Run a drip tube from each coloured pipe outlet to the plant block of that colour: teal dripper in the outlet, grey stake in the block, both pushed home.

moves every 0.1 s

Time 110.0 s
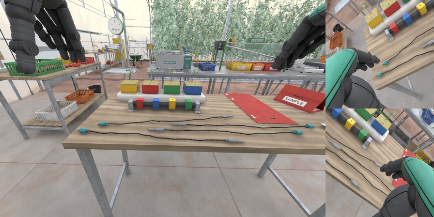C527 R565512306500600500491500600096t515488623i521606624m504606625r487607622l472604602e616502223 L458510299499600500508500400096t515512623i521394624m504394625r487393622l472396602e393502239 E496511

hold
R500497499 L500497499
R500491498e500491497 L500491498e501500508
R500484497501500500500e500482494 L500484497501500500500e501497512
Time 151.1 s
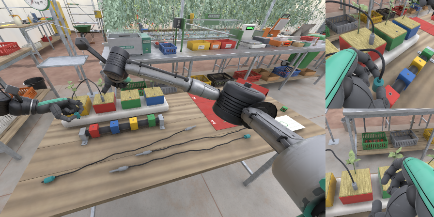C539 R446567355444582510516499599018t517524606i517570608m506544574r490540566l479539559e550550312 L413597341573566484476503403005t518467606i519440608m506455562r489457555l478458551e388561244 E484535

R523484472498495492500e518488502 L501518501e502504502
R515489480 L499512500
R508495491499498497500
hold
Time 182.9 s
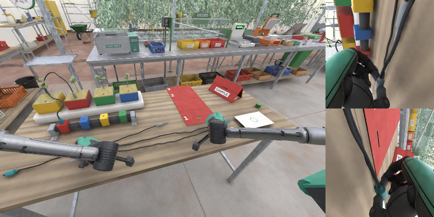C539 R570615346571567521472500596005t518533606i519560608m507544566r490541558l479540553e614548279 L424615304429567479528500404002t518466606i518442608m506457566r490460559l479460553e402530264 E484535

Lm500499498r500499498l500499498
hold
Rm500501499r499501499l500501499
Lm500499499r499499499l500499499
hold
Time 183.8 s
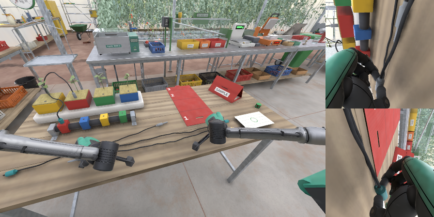C539 R570615346571567521472500596005t518533606i518560608m507545563r490543556l478542551e614548279 L424615304429567479528500404003t518466606i518442608m506455563r490458556l478459551e402530264 E484535

hold
hold
R500497500 L500497500501500500500
R500486500500500503500 L499485500503499498500
R501471500500501507500 L499471500504498495500
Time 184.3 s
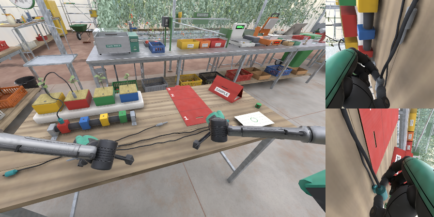C539 R570612346569569521472499596005t518533606i518560608m507545563r490543556l478542551e615547278 L424611304430569481528502404003t518466606i518442608m506455563r490458556l478459551e401529263 E484535

R501456500500503511500 L499457500506496492500
R499448500499504513500 L498448501508495490500
R491448500499504516500 L497448507510494488500e480476471
R482454500499504518500t500506497i501491495 L496454515510494487500t500492495i502509494r500499500e484480474
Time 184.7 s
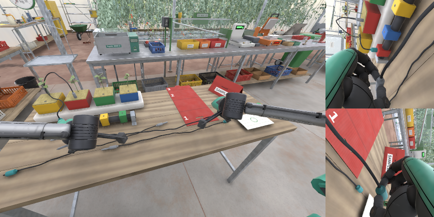C539 R567592346555582517477495597005t518533606i518560608m507545563r490543556l478542551e619541272 L424592306443581485536509407003t518466606i518442608m506455563r490458556l478459551e393520253 E484535

R472464500500504519500t500505498i501492496 L495465523510494488500t500493496i502508495m500500499e489490482
R466474500500504518500 L494474529510494488500i501507496e494495489
R460482500499504518500t500505497 L494481533509494488500t499494497i501507496
R458484500499504519500e489497520 L493483536509494489500
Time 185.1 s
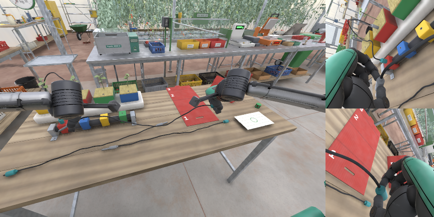C539 R552582345532594513485491598005t518533606i518560608m507545563r490543556l478542551e617540275 L422582319459591493546514412003t518466606i518442608m506455562r490457556l478459551e389517247 E484535

R457485499500504519500e489496519 L493486536510495489500t500493496i502508495
R457485499500504519500e488496519 L494486535510495489500
R456487498499504519500 L494486534510495488500t500491495i502510494
R457486499499504519500 L494486535510494488500t500492496i501509495
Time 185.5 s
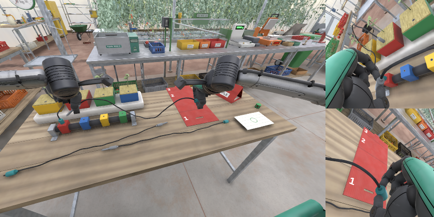C539 R532576345506599511494489599005t518533606i518560608m507545563r490543556l478542551e612539284 L420576334475597503555517418003t517466606i519442608m506455562r490457556l478459551e390519248 E484535

R457487499500504519500 L493487535510494488500t500491495i501510494
R457486499500504519500 L494486535510495489500t501489494i502512493
R457487498500504519500t500506497i502491495 L494486535510495489500t501487493i503513491
R457487499500504519500t500505497i502492496 L494486535511494489500t501486492i503515490e505502507
